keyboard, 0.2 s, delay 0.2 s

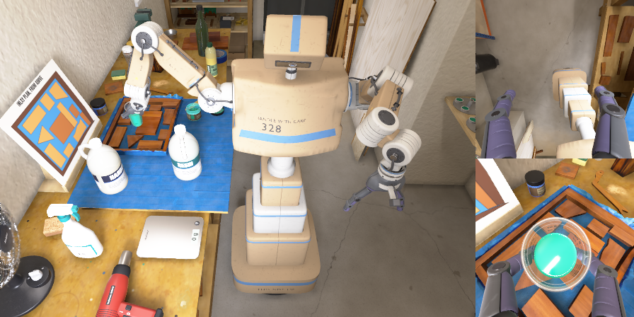R -495 929 1188, -41 75 53, 79 0 61, 53, tips 0 -34 146, 0 35 146. L 362 772 543, 0 100 0, -100 0 2, 126, tips 0 75 146, 0 -74 147. Base. Camera 1056, -2 72 69, 100 3 0

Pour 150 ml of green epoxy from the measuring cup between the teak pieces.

R> a1 f1 w3 q1 x15
